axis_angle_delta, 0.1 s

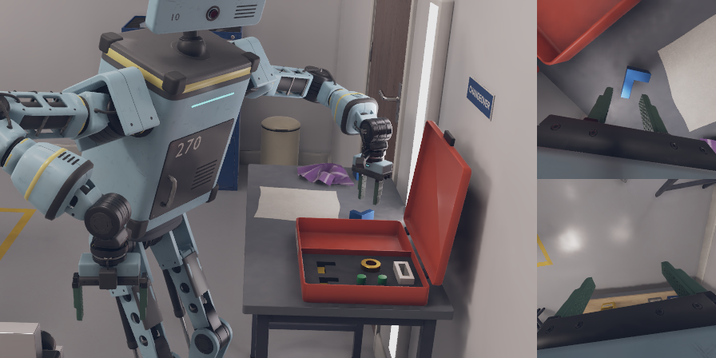R 275 -502 117, -1 -1 -100, 78 62 -1, 110. L 380 449 77, 0 -1 -100, -98 22 0, 44. Base. Camera 1173 -1378 887, -50 79 -36, 84 54 4

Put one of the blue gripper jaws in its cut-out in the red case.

left position: -0.1 0.0 -1.5; rotation: 0.52 0.85 -0.10 0.1
base: 0.0 0.0 0.0
